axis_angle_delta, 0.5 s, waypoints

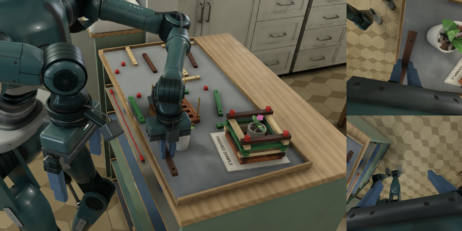R 367 -311 290, 0 0 -100, 0 -100 0, 110. L 430 12 68, 0 0 -100, 81 58 0, 15. Base. Camera 651 -709 781, -22 76 -61, 95 31 5

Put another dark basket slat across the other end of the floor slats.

right position: 0.0 0.0 0.0
left position: -0.3 5.9 8.6; rotation: -0.04 -0.22 0.98 0.9; gripper: 0.0
base: 0.0 0.0 0.0
